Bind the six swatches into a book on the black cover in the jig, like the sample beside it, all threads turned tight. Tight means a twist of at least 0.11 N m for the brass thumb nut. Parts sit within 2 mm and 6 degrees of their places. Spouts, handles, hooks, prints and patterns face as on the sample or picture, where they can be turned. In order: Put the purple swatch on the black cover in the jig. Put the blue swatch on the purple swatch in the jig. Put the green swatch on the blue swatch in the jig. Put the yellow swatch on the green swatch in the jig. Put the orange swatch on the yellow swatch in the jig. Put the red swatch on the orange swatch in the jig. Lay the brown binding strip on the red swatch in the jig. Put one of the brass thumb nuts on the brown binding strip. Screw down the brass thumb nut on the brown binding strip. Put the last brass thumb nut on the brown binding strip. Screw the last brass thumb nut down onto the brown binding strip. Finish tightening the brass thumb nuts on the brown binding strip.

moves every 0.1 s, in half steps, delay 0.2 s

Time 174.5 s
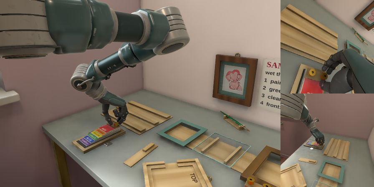C520 R472597437500600500582501557020t515529624i524564625m507564626r490540566l478539559e516511391

R501498498503386499500
R501498498502386501500
R501498498502408501500t500505500i499495500m500494499
R500500500503450504500
R500502500501484503500t500505500i500495500
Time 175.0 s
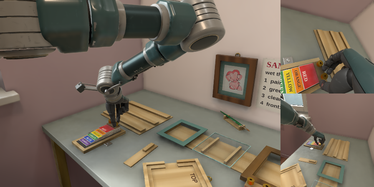C520 R472597436501600499497501600020t515529624i524564625m507564626r490540566l478539559e530506372

Rt500502499i500499499m499499499
R501502498t500503498i500500499r500500498l501500498
Rt500505498i500498499m500497499r500500497
R498502499500520500500r500500497l501500497
R498502499500562500500t500503500r500500497
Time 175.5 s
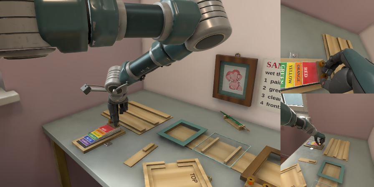C520 R472598436500600500484500599011t515534624i524559625m506560625r490540565l479539558e532505368

R498504499498596499500r500501498l500501498
R498502499498612499500r500501498
R496502498498614499500t500504499i499500500e442524583
R498502499499616497500
R498502499499616497500t501505499i500499500r500501499
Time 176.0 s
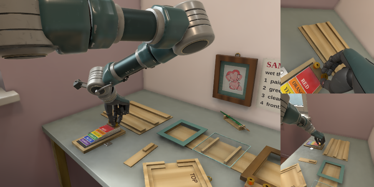C520 R472598437499600500547501588010t515534624i524558625m507560625r490541561l479540555e527509378

R499502497498616499500i500499500m499496499l500500499
R499502497498614499500r500501499e444522551
R499502497498614499500
R499500497498614499500r500500499
R499500497497614501500
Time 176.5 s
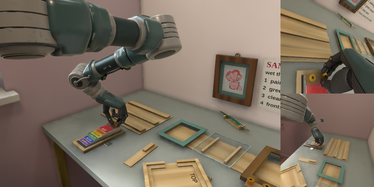C520 R473598437500600501600500509010t515534624i524558625m506560625r490542560l478540554e512515394

R499500497497614501500
R499500497497616501500
R497500496497616501500
R499500497499616502500
R499500497499614502500
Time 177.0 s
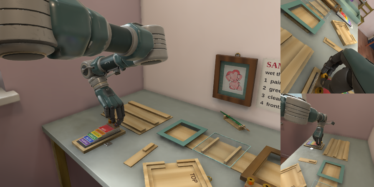C520 R473598437500600500562500421010t514534624i523558625m506560625r490541559l478540554e505521399

R502498496499612502500
R500498496497612501500
R500498496498614499500
R499498497500614500500
R499498497500612500500
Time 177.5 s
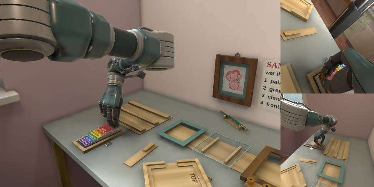C520 R474598437500600500468500405009t513535624i524558625m506559626r490541559l478540554e509524394

R499498497499612502500
R499498497499614502500t505504499i499498499
R499498497500614500500
R497498496500614500500
R499498497502592501500
